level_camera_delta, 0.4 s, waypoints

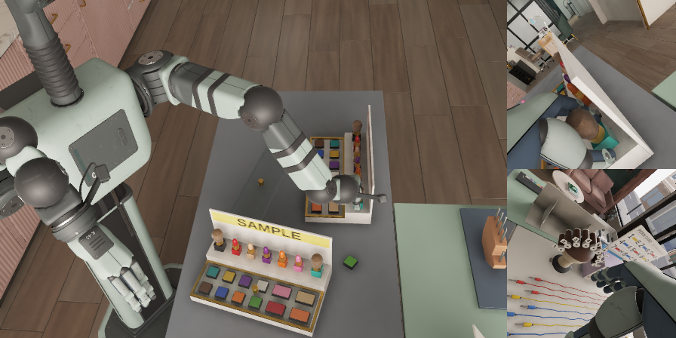R -267 671 418, 0 100 0, 75 0 -66, 81, tips 13 -10 103, 18 89 104, 3 90 105, -11 90 102. L 167 1054 856, 20 98 2, -9 4 -100, 33, tips 12 -16 104, 20 -62 105, 5 -62 105, -8 -35 49. Base. Camera 1120, -8 72 69, 99 10 0

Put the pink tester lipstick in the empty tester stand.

R500500500500500500500 L500498500500500500502t500501500i500499500m500499500r500501505 B500500500
